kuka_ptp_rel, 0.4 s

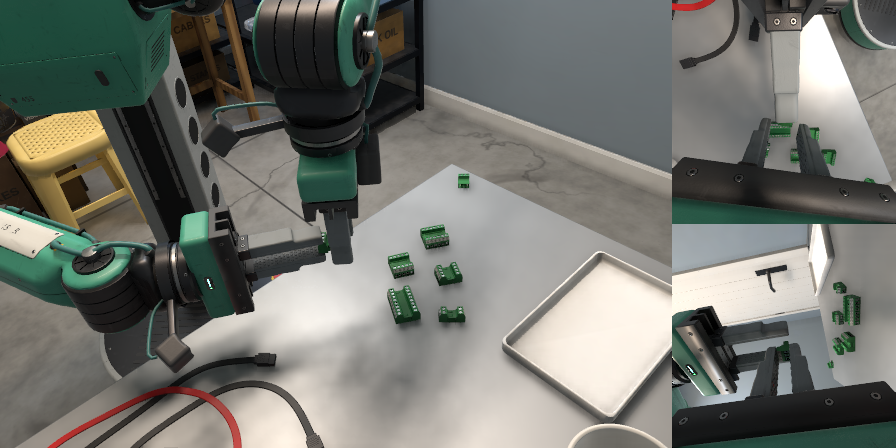R joints 64 -21 -73 46 -36 38 1, 549 441 116, -19 98 0, -1 0 -100, 14. L joints -31 131 11 101 123 -61 106, 546 472 119, -1 0 -100, -100 1 1, 30. Torso joints 576. Camera 939 515 473, -76 -9 -64, -2 99 -12

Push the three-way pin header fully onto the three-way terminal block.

R: PTP_REL {A1 0.35, A2 3.09, A3 -2.12, A4 4.16, A5 2.30, A6 -1.56, A7 0.04}
R: GRIP(0.0)
L: PTP_REL {A1 9.96, A2 -3.60, A3 -12.79, A4 4.23, A5 -1.89, A6 2.19, A7 12.15}
